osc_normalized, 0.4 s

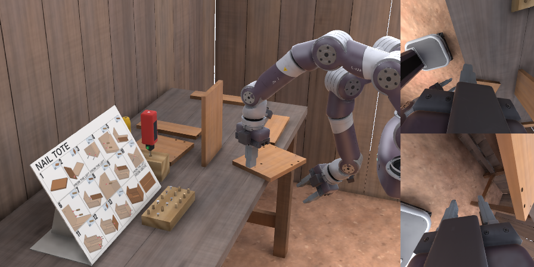R 368 -104 697, 62 -22 -75, 54 -58 62, 49. L 511 85 878, 1 0 -100, 90 -44 1, 0. Base. Camera 131 1524 1663, 32 -85 -42, -94 -35 0

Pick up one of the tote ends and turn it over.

[0.052, -0.138, 0.130, -0.471, -0.495, 0.050, -0.04, -0.002, 0.001, 0.001, 0.000, 0.000, 0.000, 1.00, 0.000, 0.000, 0.000]
